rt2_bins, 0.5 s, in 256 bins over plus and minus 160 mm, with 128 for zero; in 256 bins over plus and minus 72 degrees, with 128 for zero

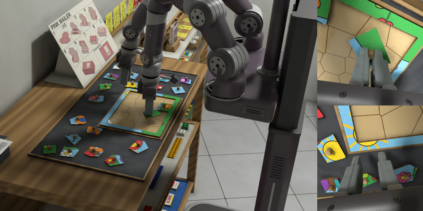R 517 -97 77, 10 1 -99, -9 100 1, 28. L 353 71 64, 1 0 -100, -26 97 0, 10. Base. Camera -156 1605 1041, 25 -82 -51, -95 -32 4

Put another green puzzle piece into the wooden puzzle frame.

0 189 112 127 128 131 39 178 111 90 123 128 128 195 255 128 128 128
